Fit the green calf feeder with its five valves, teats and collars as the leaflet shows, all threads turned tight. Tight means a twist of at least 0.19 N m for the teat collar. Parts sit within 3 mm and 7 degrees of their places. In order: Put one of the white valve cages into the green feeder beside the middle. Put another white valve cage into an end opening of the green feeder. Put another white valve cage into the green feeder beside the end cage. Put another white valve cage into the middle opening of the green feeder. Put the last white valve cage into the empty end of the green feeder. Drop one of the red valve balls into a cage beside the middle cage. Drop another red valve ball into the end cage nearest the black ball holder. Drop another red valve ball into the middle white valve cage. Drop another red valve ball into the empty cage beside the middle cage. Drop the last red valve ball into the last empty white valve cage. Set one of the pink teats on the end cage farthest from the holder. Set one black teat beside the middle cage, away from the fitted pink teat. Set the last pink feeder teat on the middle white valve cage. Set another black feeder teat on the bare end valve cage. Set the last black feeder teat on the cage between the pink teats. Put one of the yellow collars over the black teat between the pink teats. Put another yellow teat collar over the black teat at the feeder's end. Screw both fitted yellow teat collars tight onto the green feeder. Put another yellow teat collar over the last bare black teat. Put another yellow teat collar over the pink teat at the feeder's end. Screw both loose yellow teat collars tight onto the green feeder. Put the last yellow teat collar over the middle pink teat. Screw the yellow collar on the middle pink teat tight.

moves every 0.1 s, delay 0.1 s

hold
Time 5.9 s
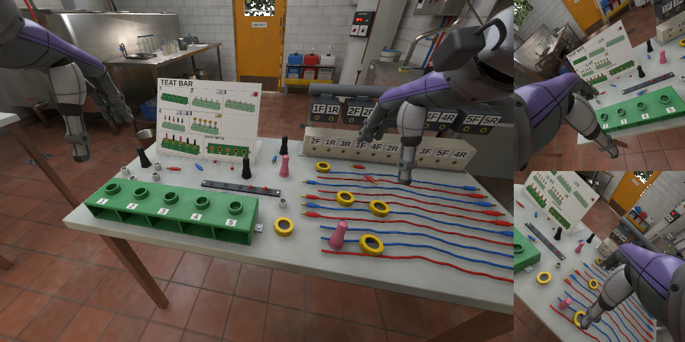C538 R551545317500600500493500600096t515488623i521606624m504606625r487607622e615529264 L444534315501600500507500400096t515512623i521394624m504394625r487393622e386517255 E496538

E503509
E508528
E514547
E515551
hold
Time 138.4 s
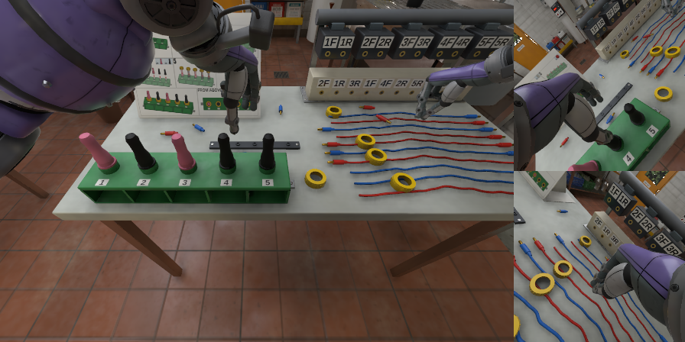C550 R604572358500600500462500592000t515542624i524550625m506550625r490541562e615532263 L493551325500600500469500405059t515490624i524417625m506416625r490460566e418535291 E500550

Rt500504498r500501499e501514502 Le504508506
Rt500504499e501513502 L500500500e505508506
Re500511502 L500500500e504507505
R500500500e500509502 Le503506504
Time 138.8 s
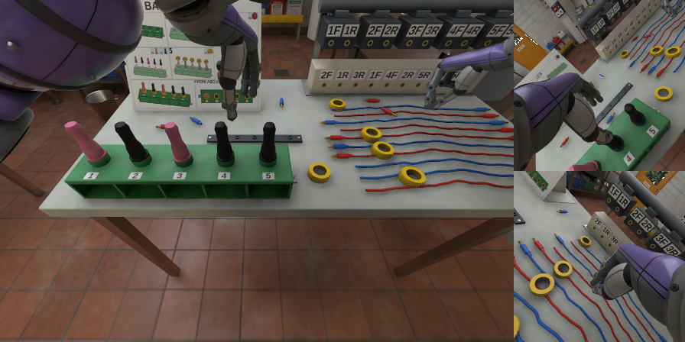C550 R604564356500600501462500592000t515542624i524550625m506550625r490542560e615530262 L493543324500600500469500405059t515490624i524417625m506416625r490460566e419531291 E500550

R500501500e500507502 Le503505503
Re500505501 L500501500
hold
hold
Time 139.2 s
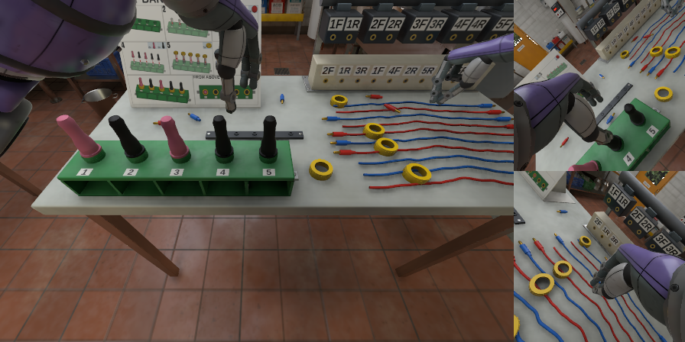C550 R604560355500600500462500592000t515542624i524550625m506550625r490542560e615530262 L493540323500600500469500405059t515490624i524417625m506416625r490460566e421530292 E500550

hold
hold
R490504495500492500500t500502499i499500500m501500500 L512499501500499500500e507487503
R479507490500482500500t500491501i501510502m501511502r500499502 L526500501500497500500e516476506
R470510485499473500500t500478501i502525502m501525502r500499504 L541507501500496501500e529478510
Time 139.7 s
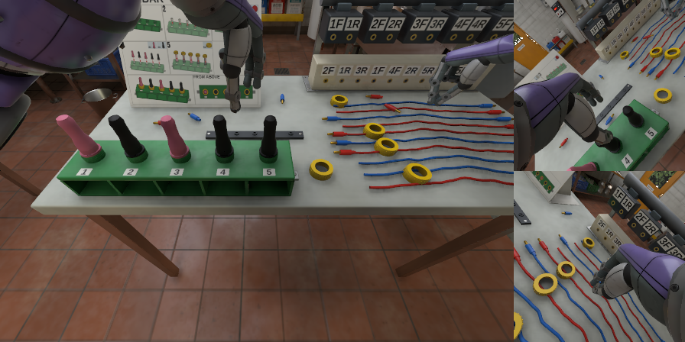C550 R602561354500600500455500589000t515541624i524551625m506551625r490542561e615530262 L496539323500600500470500405059t515490624i524417625m506416625r490460566e422528292 E500550

R465512482499468500500t500471500i500525500m500527500r500499505 L550517501500495500500e541490512
R463519482500465500500t500477500i499522499m499518499 L554525502500495500500e547501512
R467523484500466501500t500487499i499512498m499511498 L553528502500495499500e544499508
R476525488499471501500m500506499 L550533501500495500500e541498505
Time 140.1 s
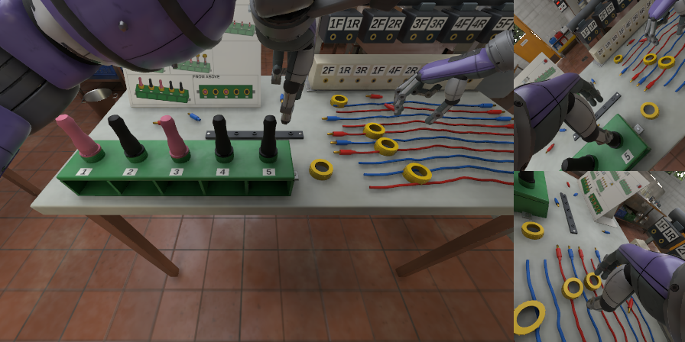C550 R588567347501600501420500561052t515513625i524580626m506579626r490540566e615533262 L516547324499600499477499403059t515490624i524416625m506416625r490460566e436522297 E500550

R488521494500479501500 L545536501501495500500
R495515497500488500500 L539545501501495500500
L530547501501495499500
L518543500500496499500
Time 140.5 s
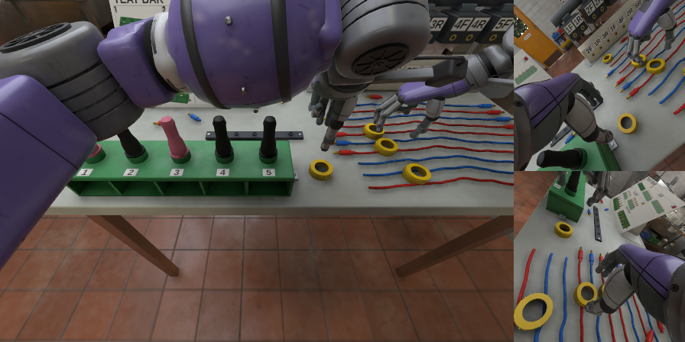C550 R583575344500600501408500538059t515510624i524584625m507584625r490540566e612537266 L533563325499600500484499401059t515490624i524416625m506416625r490460566e454525298 E500550

L509535500500497499500e508517499
L502519501
L500508500
R500500500
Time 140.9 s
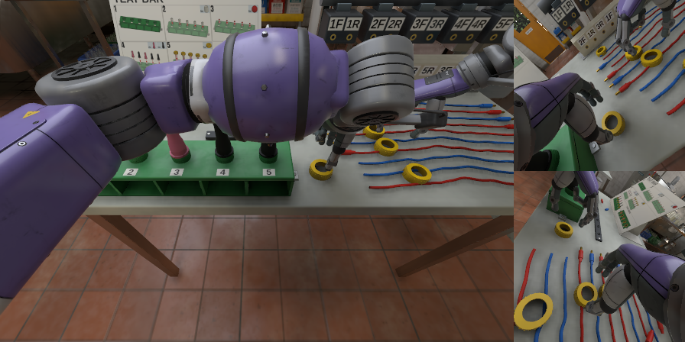C550 R583575344500600500408500539059t515510624i524584625m507584625r490540566e612537266 L537575325500600500488499401059t515490624i524416625m506416625r490460566e459532298 E500550

hold
hold
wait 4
R500510500499499500500 L500510500
R500520501 L500520500501500500500
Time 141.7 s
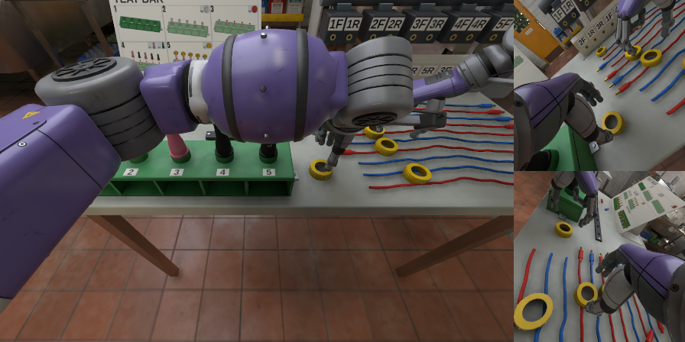C550 R583575344500600500408500539059t515510624i524584625m507584625r490540566e612537266 L537575325500600500487500401059t515490624i524416625m506416625r490460566e458533298 E500550

R500525501 L500525500
R501522501 L501522500
R501518500 L500518500
R500514500 L500514500
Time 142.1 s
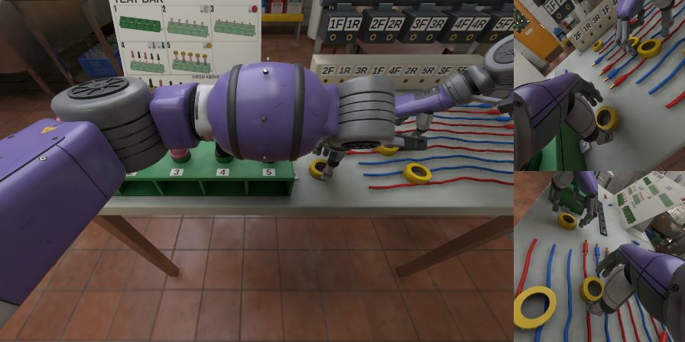C550 R583584344500600499407500538059t515510624i524584625m507584625r490540566e611540266 L537584325500600500487500401059t515490624i524416625m506416625r490460566e458537298 E500550

R500508500 L500508500
hold
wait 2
Rt500507500i499494500m500495500 L500500500500501500500t500495500i500505500m500505500
hold
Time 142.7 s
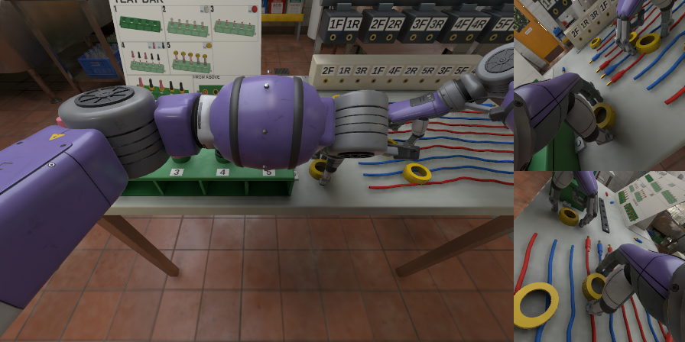C550 R583587344500600500407500538059t515510624i524584625m507584625r490540566e611541266 L537587325500600500487500401059t515490624i524416625m506416625r490460566e458540297 E500550

Rt500506500i500495500m500495500 Lt500495500i500505500m500505500
Rt500504500i500495500m500495500 Lt500496500i500505500m500505500
Rt500499500i500500501 Lt500496500i500505500m500505500
Rm500501500 Lt500501500i500505500m500499500
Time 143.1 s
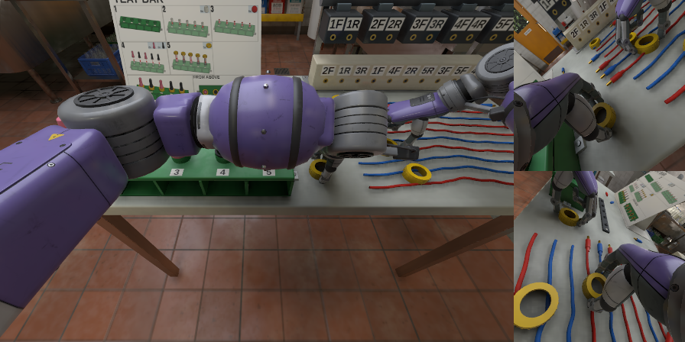C550 R583587344500600500407500538047t515515624i524578625m507578625r490540566e611541266 L537587325500600501487500401048t515485624i524423626m506422625r490460566e458540297 E500550

Rt500506500i500498500m500499500r500500499 Lt500496500i500501500m500501500
Rt501512499i500494499m500496499r500500497 L500500500500499500500t501490499i499503499m500504499r500500498
Rt501515498i499492499m500493499 Lt501484498i499505499m500507499r500500497
R500499500r500500497 L500497500500500500500i499507499r500500497
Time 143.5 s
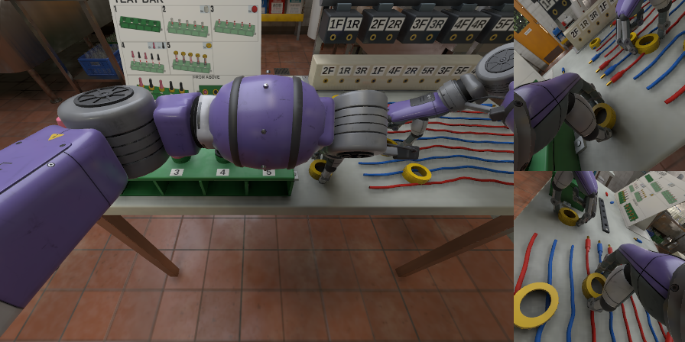C550 R583587344500600500407500538046t515516625i524577626m507577625r490540565e611541266 L537587325500600501487500401046t515485625i524424626m506423625r490460566e458540297 E500550

R500491500t501515497i499491498m499492498r500500497 L500486500500503500500t501485498i499508499m500508498r500500497e497490502
R500480500r500500497 L499473500500505500500r500500497e495482503
R500468500r500500497 L497458500500507500500r500500497e492476503
R500462500r500501497 L495449500500508500500r500500497e490473502
